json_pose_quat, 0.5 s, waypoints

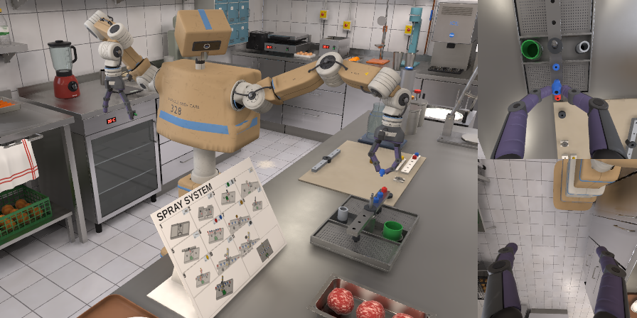R 288 -192 289, 0 0 -100, 0 100 0, 126, tips 0 -74 146, 0 74 147. L 16 763 204, 12 0 -99, -2 -100 0, 12, tips 0 13 146, 0 -15 146. Base. Camera 1310 1063 774, -76 -51 -40, -56 83 1
{"right": {"position": [0.288, -0.192, 0.289], "rotation": [0.001, -0.001, -1.000, 0.000], "gripper": 0.126, "thumb": [0.000, -0.074, 0.146], "index": [0.000, 0.074, 0.147]}, "left": {"position": [0.016, 0.763, 0.204], "rotation": [0.001, -0.998, 0.011, -0.062], "gripper": 0.012, "thumb": [0.000, 0.013, 0.146], "index": [0.000, -0.015, 0.146]}, "base": [0.000, 0.000, 0.000]}

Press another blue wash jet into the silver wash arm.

{"left": {"position": [0.016, 0.764, 0.204], "gripper": 0.000, "thumb": [0.000, -0.007, 0.135], "index": [0.000, 0.016, 0.130]}, "base": [0.081, 0.001, 0.000]}
